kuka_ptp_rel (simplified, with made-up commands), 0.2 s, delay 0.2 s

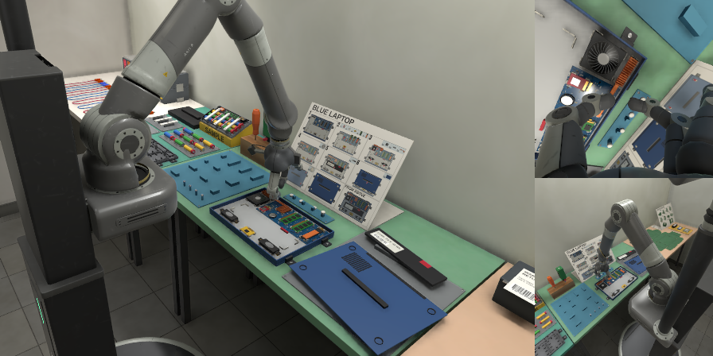R joints -5 37 -3 116 15 23 -54, 579 44 47, 14 9 -99, 84 51 17, 20, tips 0 -27 166, 30 125 157, 0 17 160, -30 125 157. Torso joints 784. Base. Camera -225 -868 737, 56 68 -47, 79 -61 5

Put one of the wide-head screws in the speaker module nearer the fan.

PTP_REL {A1 -0.10, A2 -0.06, A3 -0.08, A4 -0.06, A5 -0.07, A6 0.15, A7 0.05}
GRIP(13.5)
